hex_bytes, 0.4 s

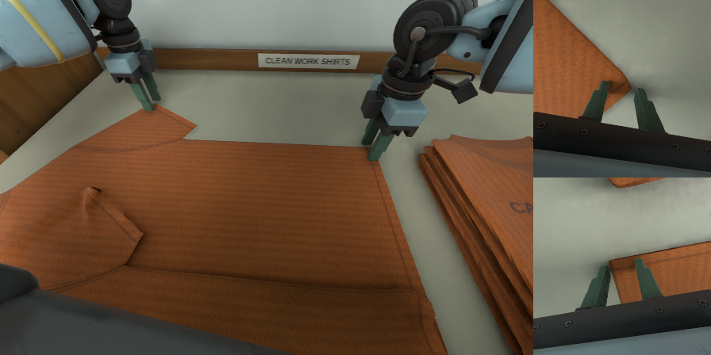R 212 299 316, 1 100 -1, -4 -1 -100, 36. L -290 298 483, 0 100 -1, 5 0 100, 37. Base. Head 12 52. Camera 1137, 0 78 62, 100 0 0

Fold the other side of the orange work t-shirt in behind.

7FC80085A800800800AB38027FF858800800800A91800800800800800
